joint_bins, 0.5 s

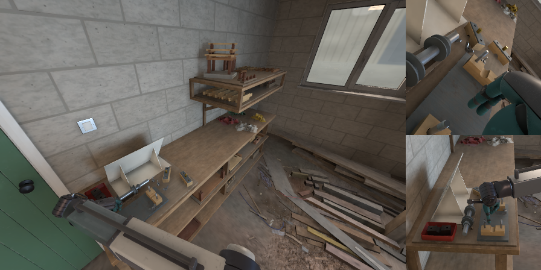R joints -29 86 198 -34 -100 106, 663 222 928, -6 -1 -100, 18 -98 0, 62, tips 15 9 122, 24 86 123, 7 86 123, -8 31 78, -18 32 70. Torso joints 683. Base. Camera 24 116 1684, 66 -53 -53, -62 -78 0

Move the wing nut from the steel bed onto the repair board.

128 128 128 128 128 128 178 128 113 128 122 141 125 128 91 101 128 128 128 128 129 129 128 128 128 128
